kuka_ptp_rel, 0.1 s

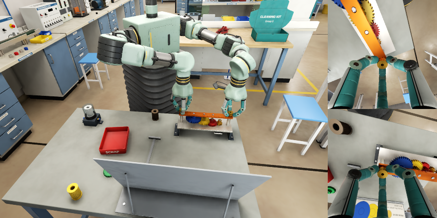R joints 108 32 -115 116 -107 83 -150, 437 -137 137, 0 0 -100, 90 44 0, 22, tips 0 -18 148, 16 9 148, -17 10 147. L joints 83 6 -77 61 -143 120 152, 597 20 137, 0 0 -100, -76 65 0, 21, tips 0 19 148, 16 -9 148, -16 -9 148. Torso joints 358. Base. Camera 960 -619 687, -64 46 -61, 60 80 -3

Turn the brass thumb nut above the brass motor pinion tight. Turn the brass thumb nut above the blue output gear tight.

R: GRIP(4.2)
R: SET_thumb({thumb_x 0.0, thumb_y 5.3, thumb_z -2.9})
R: SET_index({index_x -6.0, index_y -3.7, index_z -4.2})
R: SET_middle({middle_x 6.5, middle_y -3.5, middle_z -4.0})
L: GRIP(4.6)
L: SET_thumb({thumb_x 0.0, thumb_y -7.4, thumb_z -3.7})
L: SET_index({index_x -8.8, index_y 5.1, index_z -5.7})
L: SET_middle({middle_x 8.7, middle_y 5.1, middle_z -5.7})
